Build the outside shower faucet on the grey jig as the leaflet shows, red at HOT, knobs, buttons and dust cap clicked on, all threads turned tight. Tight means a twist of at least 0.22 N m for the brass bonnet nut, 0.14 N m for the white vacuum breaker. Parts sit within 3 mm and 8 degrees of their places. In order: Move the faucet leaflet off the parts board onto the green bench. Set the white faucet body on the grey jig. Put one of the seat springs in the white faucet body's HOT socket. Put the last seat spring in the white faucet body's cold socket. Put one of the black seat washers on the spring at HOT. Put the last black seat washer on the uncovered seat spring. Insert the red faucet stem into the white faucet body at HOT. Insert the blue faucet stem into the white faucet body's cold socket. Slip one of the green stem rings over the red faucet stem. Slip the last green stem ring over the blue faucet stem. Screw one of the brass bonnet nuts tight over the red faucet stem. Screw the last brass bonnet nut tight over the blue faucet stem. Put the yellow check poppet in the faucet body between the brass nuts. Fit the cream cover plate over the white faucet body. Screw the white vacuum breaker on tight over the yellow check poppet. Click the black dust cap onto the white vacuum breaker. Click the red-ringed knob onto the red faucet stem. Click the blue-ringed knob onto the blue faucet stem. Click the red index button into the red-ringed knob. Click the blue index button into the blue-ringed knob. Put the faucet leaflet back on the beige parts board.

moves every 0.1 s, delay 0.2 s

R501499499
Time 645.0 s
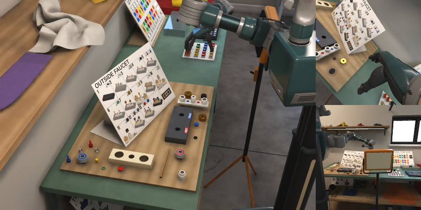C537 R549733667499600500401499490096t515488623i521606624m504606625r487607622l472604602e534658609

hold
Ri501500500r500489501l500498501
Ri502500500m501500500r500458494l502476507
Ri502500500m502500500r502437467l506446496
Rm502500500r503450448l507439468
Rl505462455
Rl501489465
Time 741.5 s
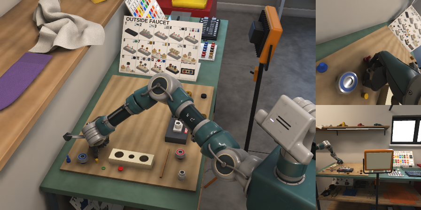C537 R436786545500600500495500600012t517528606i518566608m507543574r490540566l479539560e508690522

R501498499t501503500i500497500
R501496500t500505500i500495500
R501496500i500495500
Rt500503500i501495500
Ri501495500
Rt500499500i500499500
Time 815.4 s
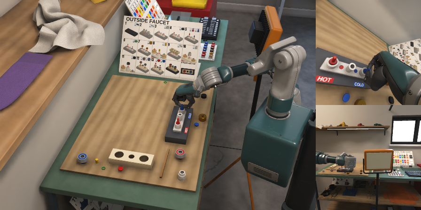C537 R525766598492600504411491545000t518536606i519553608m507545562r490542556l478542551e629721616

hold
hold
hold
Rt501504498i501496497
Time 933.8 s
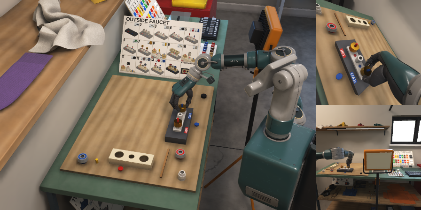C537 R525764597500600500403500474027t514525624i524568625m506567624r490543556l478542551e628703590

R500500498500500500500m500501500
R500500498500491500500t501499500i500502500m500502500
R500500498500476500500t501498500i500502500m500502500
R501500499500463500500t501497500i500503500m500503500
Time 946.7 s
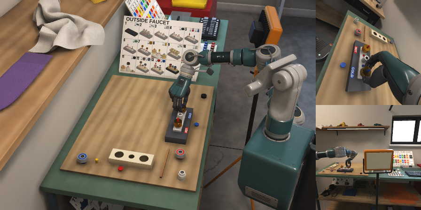C537 R525765597501600500428501430027t514523624i524566625m506564624r490543556l478542551e616703592

R501501499501543501500
R501500498501533501500t504517496i499492498m499493498
R501500498501519501500t501504500i500498500m500498500
Rt500499500i500501500m500501500
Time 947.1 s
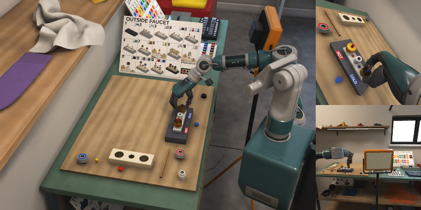C537 R525765597500600500402500483027t514523624i524566625m506564624r490543556l478542551e628702590

R501501498501496500500t500499500i500501500
R501501498501485500500t501498500i500502500m500502500e495506502
R501500498500470499500t501498500i500502500m500502500
R501500498499459499500t500497500i500503500m500503500
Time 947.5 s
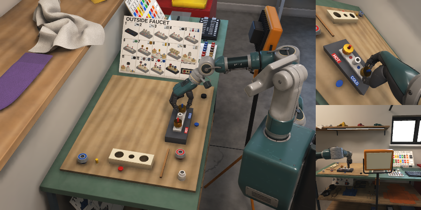C537 R525765597500600501402500481032t514521624i524568625m506567625r490543556l478542551e628703590

R500499498499451500500t500499499m500502499
R500499498499447500500
R500498498499445500500t500501500i500502500m500502500r500498504l501498502
R500498498499445500500t500501501m500503501r500499504l500499503
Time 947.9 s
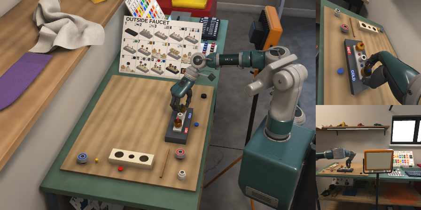C537 R525765597500600500432501426036t514519623i524571625m506570624r490543556l478542551e616705592

R501498498500446500500r500498507l501498505
R502498498500446500500t500501501l500499504
R503500498500445499500r500501503
R503500499500445498500m501503501r500500502l500500502
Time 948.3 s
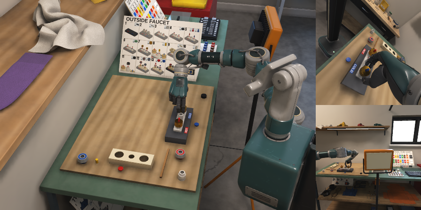C537 R525765596499600500501500400037t515520624i524572625m506570625r490541563l479540556e596705592

R501500499501445498500e460496489
R501499500501445499500e468489489
R501498500501445500500l501500501e477480489
R502498500501446499500r500500501
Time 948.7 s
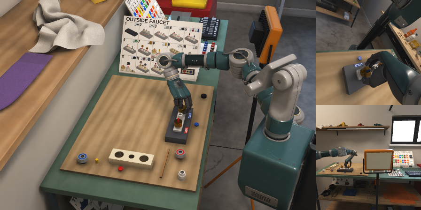C537 R525765596499600499570500429038t515520625i524572625m506573625r490541564l478540558e581704588

R502498500501446499500e492484494
R501499500501446499500l500499501
R501499501500445500500
R500499500500446500500
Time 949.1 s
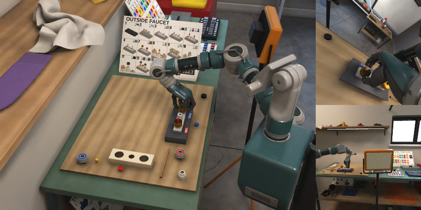C537 R526765596500600500600500496038t515520625i524572625m506573625r490541565l479539559e578697586

R501499500500452499500
R500499499500461499500t500502500i500497500m500497500r500500501e514490502
R500499499500475500500i500495500m500495500
R500499498500488500500i500495500m500494500
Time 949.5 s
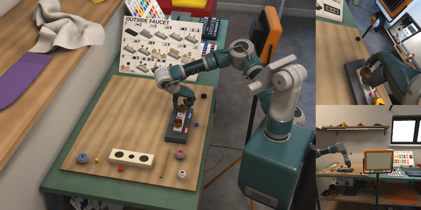C537 R526765597500600500581500559038t515519625i524572625m506573626r490541566l479539559e584693587

Ri500494500m500494500
Ri500494500m500494500
Ri500499500m500494500
Rt501508499i499497499m500498499
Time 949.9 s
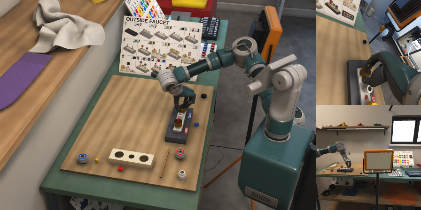C537 R526765597500600500574500567030t515520625i524566626m507565626r490541566l479539559e585692587

Rt501519496i498493498m499494497r500500497l500501498
Rt502523494i498490497m499492496l501500497
Rr500500497l501501497
R501499499500505500500t502522494i499488497m500489496r500500497l501501497
R501499499500514500500r500500497
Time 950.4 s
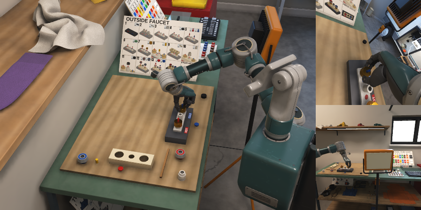C537 R526765597500600500574500567027t515523624i524566626m506565626r490541563l479539557e585692587

R501500499501521500500t502523494i498487496r500500497l500500498
R500500498501523500500m500489495r500500497l500500498
R501499498501524500500t503524493l500500498
R501499498500526501500t504525493m499488495r500501497l500501498
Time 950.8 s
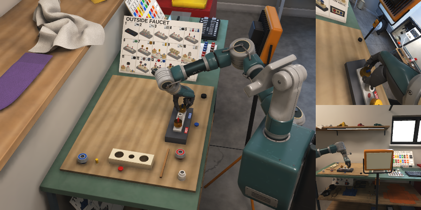C537 R526765597500600501588499548027t514523625i524565626m506565625r490541560l479540554e582693586

R500499498500527501500l500501498
R500499497500527500500t504526492i498487496
R500499497500527500500t504527492r499501499l500501499
R500500498500527500500m500488495
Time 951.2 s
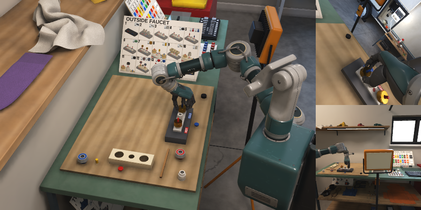C537 R526765597500600500599500513027t514523625i524565626m506565625r490541557l479541551e579696586

R501500498501527500500e496504499
R501499498501527500500t503528491i497486495r500501499
R500500498501527500500t504529491i497485495m500487494
R500500498500527501500
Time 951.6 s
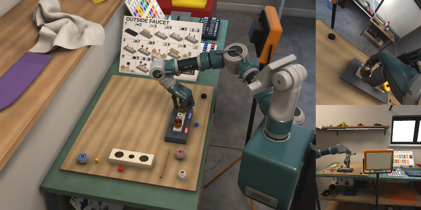C537 R526765596500600501597500475027t515523625i525565626m506565625r490542556l478542551e577698586

R500500498500527501500
R500500498500527501500
R500500498500527500500
R500500498500527500500
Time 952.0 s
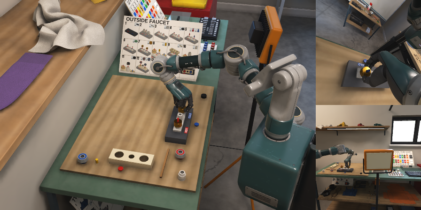C537 R526765596500600500580500441027t515523625i524565626m507564625r490543556l478542551e579701587

R500500499501527500500
R500500499501527501500
R500500498501527501500
R500500499500527501500
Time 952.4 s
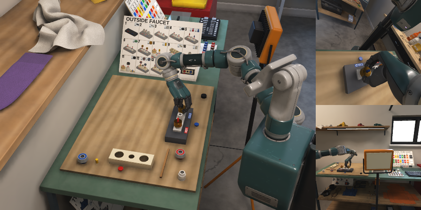C537 R525765596500600500553500415027t515523625i524565626m507565625r490543556l478542551e583702588

R500500499500527500500e516500504
R500501499500527500500
R500501498501527500500
R500501499501527501500
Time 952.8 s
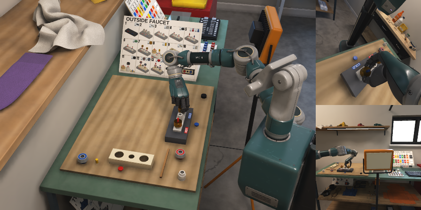C537 R525765596501600500517500402027t515523625i524565626m507564625r490543556l478542551e590702590

R500501499501527501500
R499501499501527501500
R499501499501527500500
R500501499501527500500
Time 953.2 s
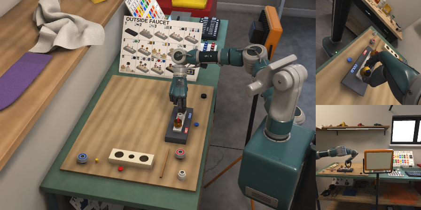C537 R525765596500600500480500402027t515523625i524565626m507564625r490543556l478542551e600702592

R500501499501527501500e525498501
R500501499501527501500
R500501499501527501500
R500502499501527500500
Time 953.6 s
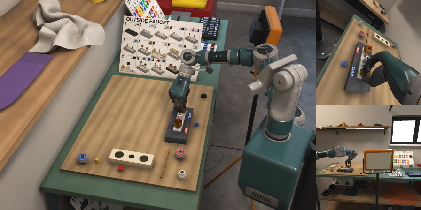C537 R525765596500600500445500417027t515523625i524565625m507564625r490543556l478542551e610702592

R500501499501527500500
R500502499501527500500
R500502499501527500500
R500501499501527500500
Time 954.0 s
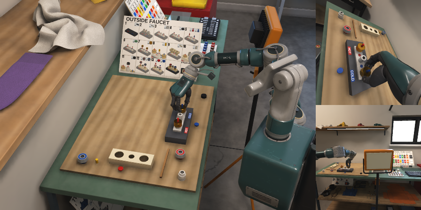C537 R525765597500600500418500443027t514523625i524564625m507564625r490543556l478542551e620701592

R500501499501527500500e518503497
R500502499501527500500
R500501500501523501500t508530490m499487495e513507498
hold
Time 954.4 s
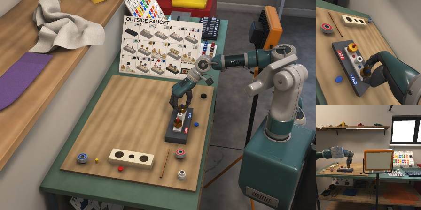C537 R525765597500600499403500477027t511522624i524564625m507565625r490543556l478542551e627702590

R500501500501504500500
Rt511530490
hold
R500499499500500500500t512530490
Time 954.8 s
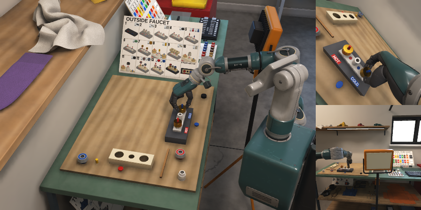C537 R524765597499600499401499488026t511523624i524564625m507565625r490543556l478542551e629703590

hold
hold
Rt513530490m498487495
R500499498500500500500
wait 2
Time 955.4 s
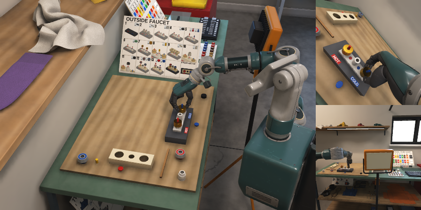C537 R524765597499600499401499487027t511522624i524564625m506564625r490543556l478542551e629703590

hold
Rt514531490
R500500498501502500500t507516497i498493498m500494498
R500501499501503499500t499500500i500499500m500499500
R500502499501501499500t500499500i500501500m500501500
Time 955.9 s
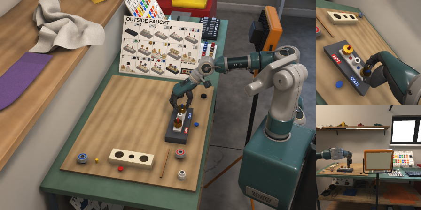C537 R524765597499600499401499487027t511522624i524564625m506564625r490543556l478542551e629703590

R501502499501494499500t501499500i500502500m500502500
R502501499501482500500t501499500i500503500m500503500
R501500498500467500500t501498500i500503500m500503500e485508504
R501500498499456500500t502497500i500507500m500506500r500500503l500499503
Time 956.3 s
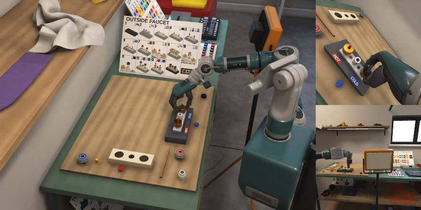C537 R525765597500600500403500478032t511520624i525567626m506567625r490543556l478542551e627703590

R500500497499451500500t502500500i499507500r500499504
R500499498500452500500t502502500i499504500r500498507l501498506
R500499497500457500500t502503500l500499503
R501499498500467500500t502507500i500494500m500495500r500499506l501499505
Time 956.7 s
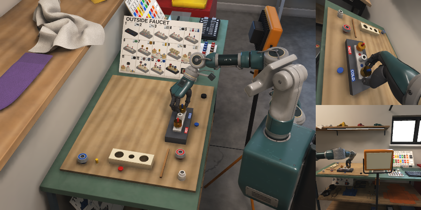C537 R525766597500600500434500425039t513519624i524574626m506572625r490541560l478540555e615706593

R501499498500481500500
Rt500501500i500494500m500495500
R501499498500499499500t500499500i500494500m500495500
Rt500502500i500498500m500499500
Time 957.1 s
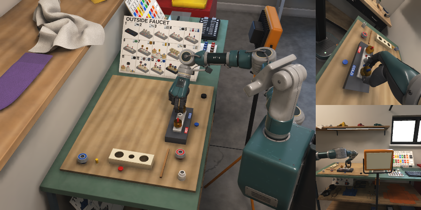C537 R525766597499600500461500408031t515522625i524568626m506568625r490540566l479539559e607706593

Rt501513497i499496498m500497498r500500499l500500499
Rt502524494i499492497m500493497r500500497l500500497
Rt503530491i498487496m500488495
Rt503528491r500500497l501500497
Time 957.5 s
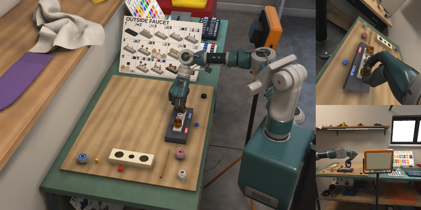C537 R525766597500600500461500408029t515523624i524567625m506567625r490540565l479539558e607706593

Ri498486496m500487495r500500497l501501498
Rl501501498
R500499498500505500500r500500497l500500498
R500499498500514500500
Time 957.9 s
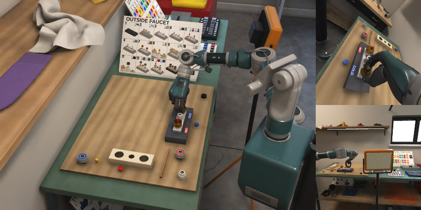C537 R525766597500600500461500408028t515524624i524567625m506567625r490540561l479540555e607706593

R500499498501522501500r500501497l500500498
R500500499501525501500
R500500499501526500500
R499500500500526500500t510527491r500501498l500501499
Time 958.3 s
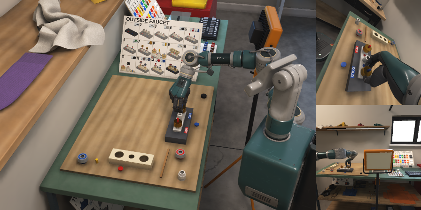C537 R525766596500600500439500421026t510525624i525566625m506567625r490541558l479540553e614706593

R499499500500523501500
R499499500501516501500t515527492l500501499
R501500498500495500500i497487496r499501499l500501499
hold
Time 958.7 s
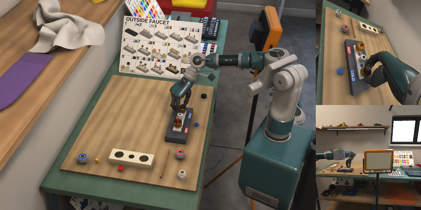C537 R524766597499600500418500442025t509526624i525566625m506565624r490542557l478541552e621706592

Rt513526491i497485495m499490496
hold
hold
R502500496500507499500m500492497
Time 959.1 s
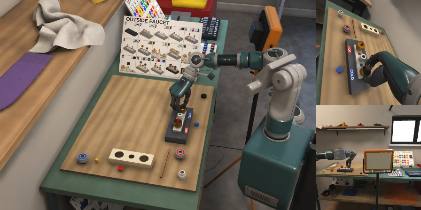C537 R524766597499600500424500435025t512525624i524567625m505563624r490543556l478542551e619706592

R502500496500515499500
R502500496500520500500
R502500496500519500500t514527491i497484495
R502500496500513500500
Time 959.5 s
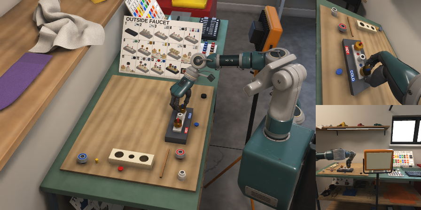C537 R524766597500600500414500449024t509526623i525567625m505563624r490543556l478542551e623706592

Rt518526491
hold
Rt520527491i496484495
hold
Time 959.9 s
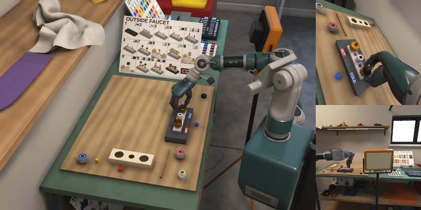C537 R525766597499600500409499458024t508526623i525566625m505563624r490543556l478542551e625706591

R501499498500500500500
hold
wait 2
Ri497482494m500496499
hold
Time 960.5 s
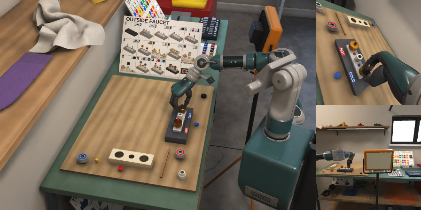C537 R524765598499600500409499458022t513527624i524568626m505560623r490543556l478542551e625707591

Rt512521493i497485495m500498499
R502500494500500499500t505508498i499494498m500499499
R503500493t500499500i501500500m500500499
R503500493500500498500t501499500i501501500m500501500
Rt502499500i500502500m500502500
Rt502498500i500502500m500502500
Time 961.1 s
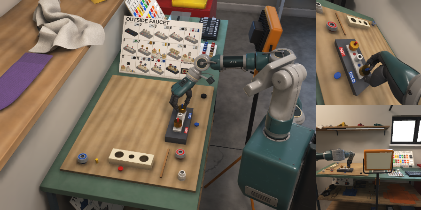C537 R524765598499600500409499459025t511525624i524569626m505561623r490543556l478542551e625706591

Rt502496500i500505500m501505500r500500501l500500501
Rt504496500i500504500m501508501r500500503l501498503
Rt504497500i500502500m502509501r500499503l501497504
R500500499500500500500t502500500r500498506l500499504
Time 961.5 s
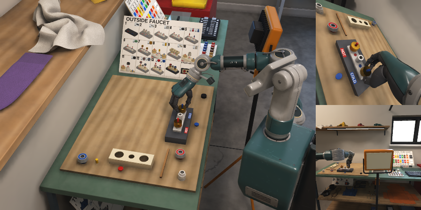C537 R525765597500600500409500459034t512521624i524573626m505567624r490542557l478542551e625706591

R500500499i500499500m501502501l500499502
Rr500500504l500500502
R501498499m500499500r500500502
R500492499r500500502l501500502
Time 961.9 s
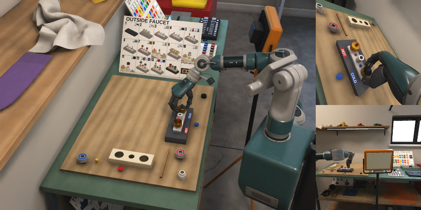C537 R525766597500600500409500459039t515520624i524573626m506574625r490540563l478539556e625706591

R500484499r500500502
R500479498r500500502l501500502
R500478498
R500485498
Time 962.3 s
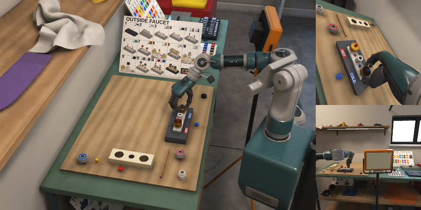C537 R525762597500600500409500459038t515520624i524573626m506573625r490541565l479539558e625705591

Rl500500501
hold
hold
hold
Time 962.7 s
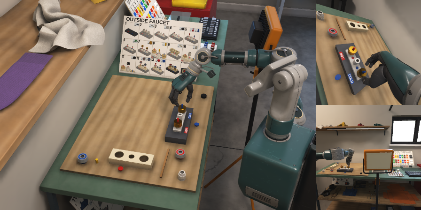C537 R525757597500600500409500459038t515520624i524573626m506573625r490541566l479539560e625705591

R500489499t500504500i500494500m500495500
R500479498
R500468496500498500500m500495500
R502465492500495500500t500503500
R503468485500489500500
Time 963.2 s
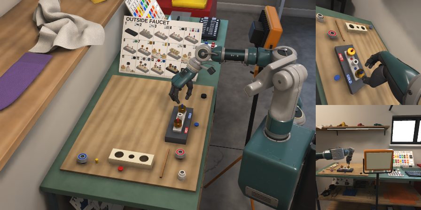C537 R525750596500600500409500458029t515524624i524567626m506568625r490541566l479539560e625703591

R505478478500484500500t500501500i500498500m500499500
R507491471500479500500t501509498i499494498m500495498r500500498l500500498
R508501468499476500500t500500501i500499500m500499500r500499500l501500500
R508509466499473499500t500507499i500498499m500497499r500500499l500500499e493498501
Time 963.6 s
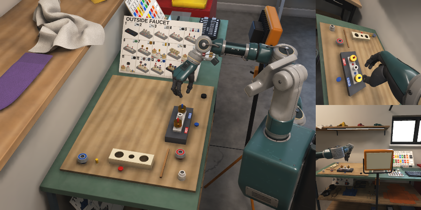C537 R527741589500600500420500440023t515527624i524565625m506566625r490541566l478539559e624701591

R508513465499471499500t499497501i500504501m500502501r500500501l500500501
R508515464499469500500m500502501
R509516463499466500500
R509516464499464500500
